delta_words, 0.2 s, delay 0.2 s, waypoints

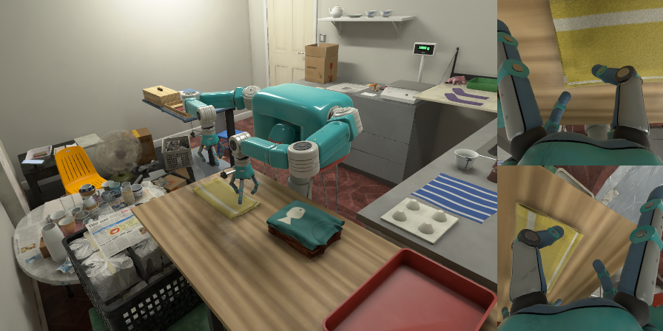R -214 640 1320, -1 100 1, 94 0 35, 61, tips 0 -37 124, 93 0 111, 0 37 123, -96 0 108. L -62 683 1081, 0 100 -1, -98 0 18, 46, tips 0 30 123, 95 0 110, 0 -29 123, -94 0 111. Base. Camera 760, -3 46 89, 100 7 0

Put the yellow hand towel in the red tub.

R left 10 up 15 away 10 cw 7 open 1i503500497m500500500r500500500 L left 10 down 4 near 6 cw 15 close 1t500500500i502500498m500499500r497500497 B500500500
